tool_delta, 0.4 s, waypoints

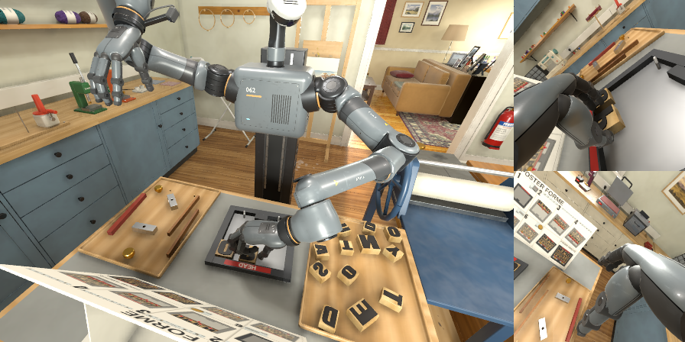R -286 145 545, 0 100 0, -29 0 -96, 96, tips 17 -13 122, 29 106 123, 6 107 125, -18 107 121. L -8 499 385, -26 96 6, 94 26 -22, 48, tips 16 -14 124, 26 -79 124, 6 -79 125, -13 -40 66. Base. Camera 538, 1 55 84, 100 -2 0

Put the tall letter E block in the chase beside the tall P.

R499500500 L500480505503500500499t500500500i500501500m500501500r500500501 B500500500
